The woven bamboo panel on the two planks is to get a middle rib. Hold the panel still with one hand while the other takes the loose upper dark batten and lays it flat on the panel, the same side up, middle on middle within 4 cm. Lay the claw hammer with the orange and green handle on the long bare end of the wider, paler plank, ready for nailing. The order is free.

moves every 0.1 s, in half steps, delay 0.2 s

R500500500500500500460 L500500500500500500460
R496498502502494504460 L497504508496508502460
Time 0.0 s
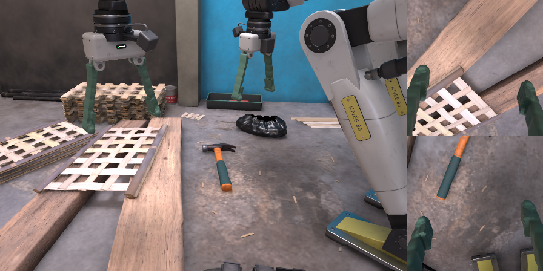C525 R536570464500600500577500564124e616491479 L460562391500600500423500436124e478454327

R490498505505486510460 L490508521492522505460
R485496507509480515460 L485510530488530505460
R480496506510474519460 L485512534486534505460
R478494506510470521465 L485512534487534507460e475518561
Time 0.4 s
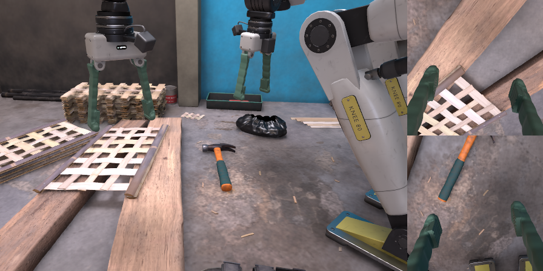C525 R534570465495600503572502569092e617491482 L459563394498600496417496445094e477456330

R479494508512470521500 L483512532487534507468e475512559
R479494508512472521500 L481512534487534507500e479512558
R481494508510472521500 L485512536486534505500e479510560
R480494506510470519500 L485510534487534507500e485512556
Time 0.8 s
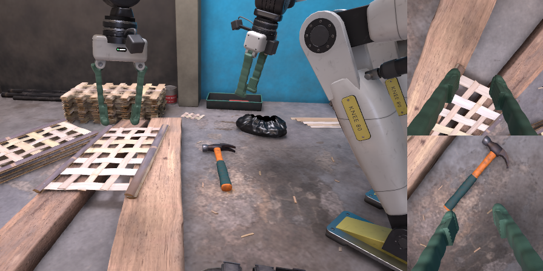C525 R529569466478597510555504583050e618489495 L455566402491599488406488469040e473461343

R480494506510470519500 L483510534487534507500
R478494506510470521500 L483512534487534507500
R481494508510470521500 L483512534487534507500
R480494506510472519500 L485512534487534507500
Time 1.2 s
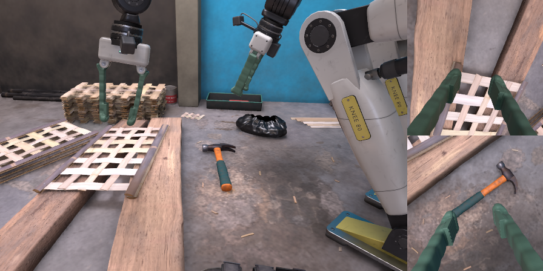C525 R525567468462592511535503594050e616483510 L452568409482597482402481496040e470464355

R482494506510476517500 L483512536489534507500
R486494505507480515500e477466534 L483512536489534507500
R488494505505482514500 L483512534487534507500
R492496503505486510500 L485512536487534507500
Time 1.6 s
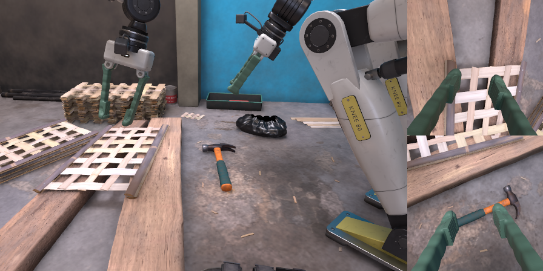C525 R521566469448585509516499599050e612476521 L448571417472594478405477523040e470467365

R496500500 L483510534489534507500
L483510534489534507500
L483510536489534507500
L485512537489534507500
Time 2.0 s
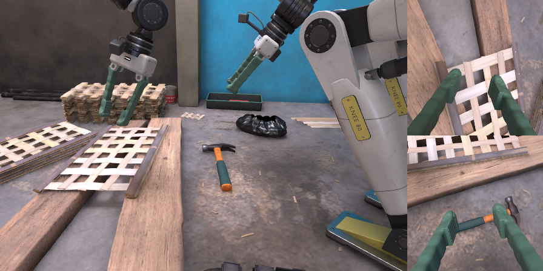C525 R520566469442581507508497600050e609471524 L444573424462590478416477549040e470468374

L483512536487534507500
L483510534487536507500
L483510536489536507500
L485512536488534505500
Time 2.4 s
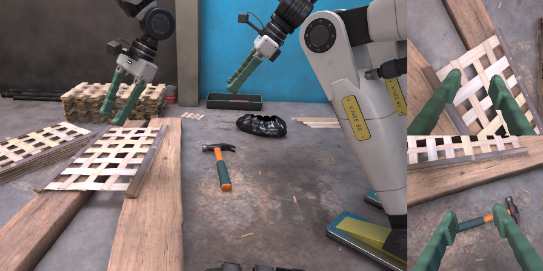C525 R520566469442581507508497600050e609471524 L441576432452585480433479571040e469468382

L485512537488534505500
L485510537489534507500
L483510536489534507500
L485512536488534505500
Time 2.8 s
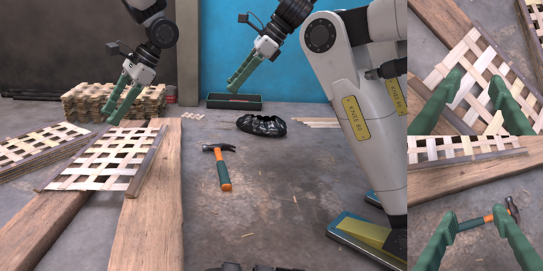C525 R520566469442581507508497600050e609471524 L437579440444581486455484588040e467466390

L485512536488536505500
L485510536489534507500
L485510536489532507500
L487510533488532505500
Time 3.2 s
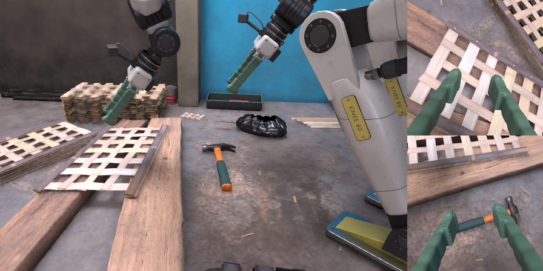C525 R520566469442581507508497600050e609471524 L434581448437577494480492598040e467463398

L487508529490528505500
L492506521494520503500
hold
L500500502
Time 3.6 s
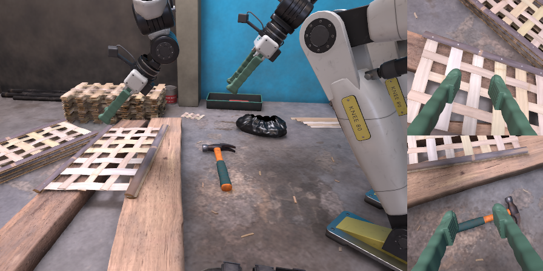C525 R520566469442581507508497600050e609471524 L431583455433574502502499600040e468462405

L500500502500500500500
hold
hold
hold
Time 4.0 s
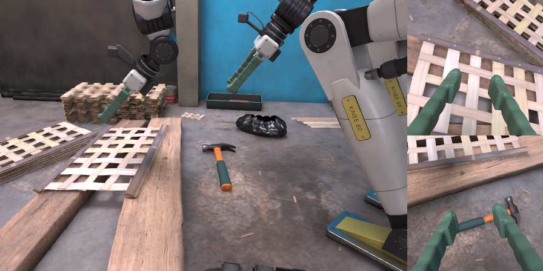C525 R520566469442581507508497600050e609471524 L430583455433574503504500600040e468462406

Re508508497 L500502498
R500510498e543546484 L502514498e499518490
R502528496498500500500e571588469 L502530498e496540478
R504546500e576606457 L502544498e496554476
R500550502e568600450 L498550500500500500500e498558480
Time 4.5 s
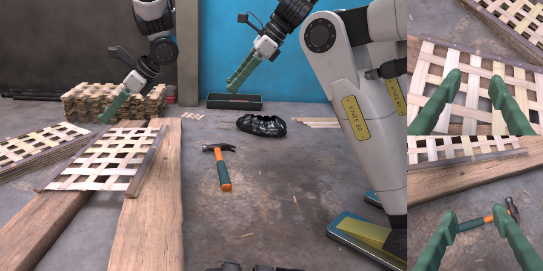C525 R519566469442581507508497600050e613475523 L431585455433574503504500600040e468463406

R498548502e554586449 L500548500e499554486
R498540500e538572456 L498540500e497546488
R500536500e531562461 L498534502e495542486
R500536500e534560453 L498534502e499542486
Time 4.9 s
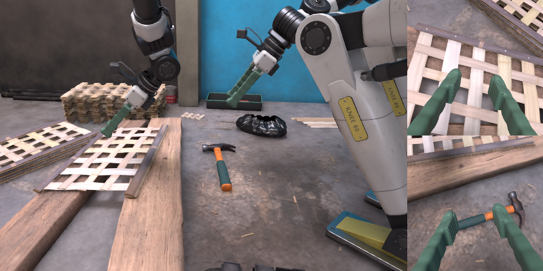C525 R520577469443582506508498600050e627497513 L431595455434575502504501600040e468475402

R500532500e535558445 L500532500e499540486
R500520500e533548441 L502522500e499532484
R500508500502502502500e522526454 L500508500e499516488
Re508508477
